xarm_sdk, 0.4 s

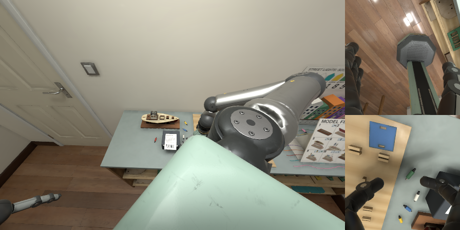R 190 -426 103, 0 4 -100, 55 83 4, 55, tips 0 -38 137, 23 101 130, 0 34 136, -23 102 129. L 431 222 303, 0 0 -100, 0 -100 0, 126, tips 0 76 145, 23 -74 147, 0 -74 147, -23 -74 147. Base. Head -51 49. Camera 102 -62 767, 41 -51 -75, -78 -63 0
right.set_servo_cartesian([189.7, -425.9, 103.3, 178.0, -1.4, 146.5])
right.set_gripper_position(368)
right.move_thumb(0.0, -38.3, 137.4)
right.move_index(23.0, 101.5, 130.3)
right.move_middle(0.0, 34.0, 135.6)
right.move_ring(-23.0, 101.8, 128.9)
left.set_servo_cartesian([431.4, 221.9, 302.9, -180.0, 0.1, 0.1])
left.set_gripper_position(850)
left.move_thumb(0.0, 75.7, 144.9)
left.move_index(23.0, -74.0, 146.5)
left.move_middle(0.0, -74.0, 146.5)
left.move_ring(-23.0, -74.0, 146.5)
base.move(0.0, 0.0, 0.0)
head.move(-50.9, 48.7)

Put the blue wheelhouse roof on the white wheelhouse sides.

right.set_servo_cartesian([129.9, -424.0, 58.0, 179.2, -0.3, 132.9])
right.set_gripper_position(378)
right.move_thumb(0.0, -37.7, 134.1)
right.move_index(23.0, 103.2, 129.3)
right.move_middle(0.0, 36.0, 135.6)
right.move_ring(-23.0, 102.8, 128.9)
left.set_servo_cartesian([431.5, 221.9, 303.0, -180.0, 0.2, 0.1])
base.move(0.1, 0.0, 0.0)
head.move(-50.8, 48.7)
